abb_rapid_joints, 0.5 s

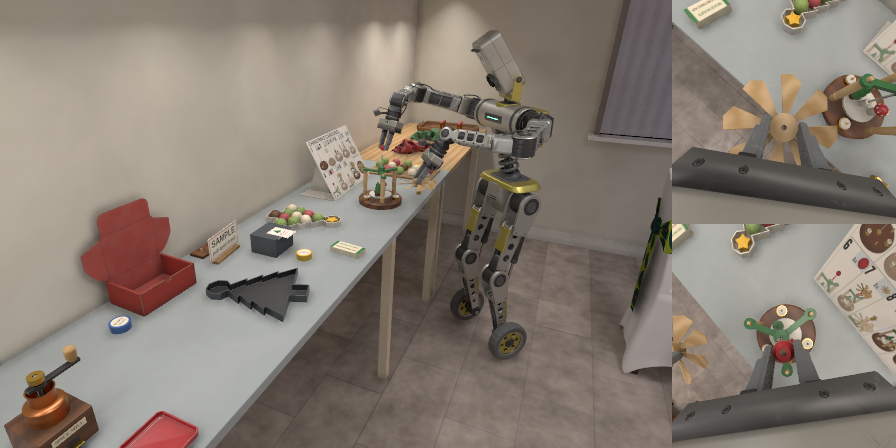R joints 106 30 -101 80 -87 74 34, 578 -127 258, 33 9 -94, 29 -96 1, 27. L joints 87 42 -89 105 -117 68 52, 539 127 184, 51 -14 -85, -27 -96 0, 37. Torso joints 473. Base. Camera 1428 1683 774, -30 -86 -41, -94 33 -1
T_ROB_R: MoveAbsJ [106.3,29.6,-100.6,80.5,-87.0,73.6,34.4], vmax, fine, tool0;
T_ROB_R: g_MoveTo 26.7;
T_ROB_L: MoveAbsJ [86.9,41.8,-89.2,104.9,-117.4,68.4,52.4], vmax, fine, tool0;
T_ROB_L: g_MoveTo 36.8;
Set_torso [473.3];
Set_base [0.0,0.0,0.0];

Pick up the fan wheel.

T_ROB_R: MoveAbsJ [103.9,26.8,-101.1,77.3,-88.6,71.5,34.5], vmax, fine, tool0;
T_ROB_R: g_MoveTo 17.0;
T_ROB_L: g_MoveTo 27.0;
Set_base [-0.1,0.0,0.0];
